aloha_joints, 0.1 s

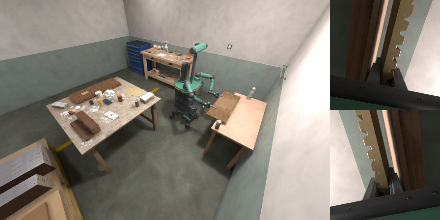R joints 49 96 45 110 143 77 40, 644 -203 822, 100 0 -1, -1 -1 -100, 17. L joints 51 98 46 110 141 75 39, 643 199 819, 100 -1 -1, 1 1 100, 18. Torso joints 593. Base. Camera 941 -1883 2123, -47 58 -67, 77 63 0
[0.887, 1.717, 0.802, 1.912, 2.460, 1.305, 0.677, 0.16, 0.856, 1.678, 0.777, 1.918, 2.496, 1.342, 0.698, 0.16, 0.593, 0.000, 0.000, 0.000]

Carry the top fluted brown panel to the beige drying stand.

[0.858, 1.758, 0.802, 1.824, 2.411, 1.304, 0.714, 0.00, 0.831, 1.719, 0.776, 1.832, 2.454, 1.338, 0.733, 0.00, 0.593, 0.000, 0.000, 0.000]
